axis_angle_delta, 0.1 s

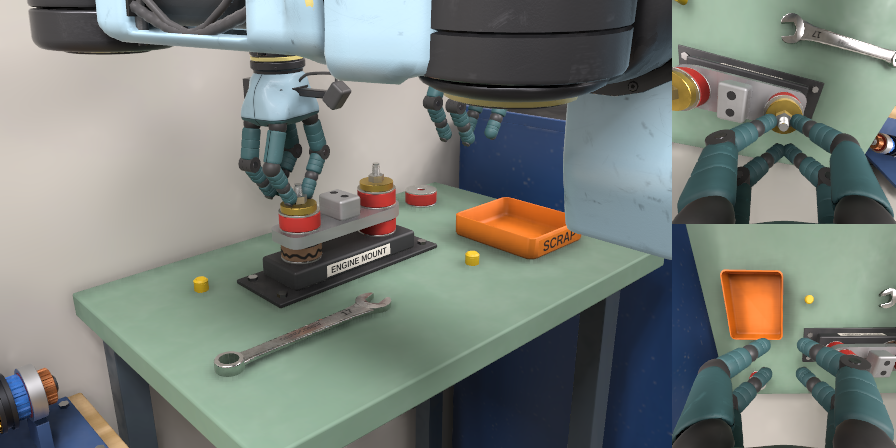R 442 -174 150, 0 0 -100, 0 100 0, 27, tips 19 -21 131, 19 21 131, -19 21 131, -19 -21 131. L 511 62 111, 0 0 -100, -23 97 0, 13, tips 18 14 131, 19 -15 131, -19 -6 130, -19 6 130. Base. Camera -119 495 346, 73 -59 -35, -64 -77 -4

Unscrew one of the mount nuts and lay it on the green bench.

right position: 0.0 0.0 -0.1; gripper: 2.7; thumb: 0.0 0.0 0.0; index: 0.0 0.1 0.0; middle: 0.0 0.0 0.0; ring: 0.0 0.0 0.0
left position: 0.0 0.0 -0.1; rotation: -0.17 -0.14 0.98 1.8; gripper: 0.0; thumb: 0.0 -0.5 -0.2; index: -0.1 0.7 -0.2; middle: 0.0 0.6 -0.3; ring: 0.0 -0.6 -0.3
base: 0.0 0.0 0.0
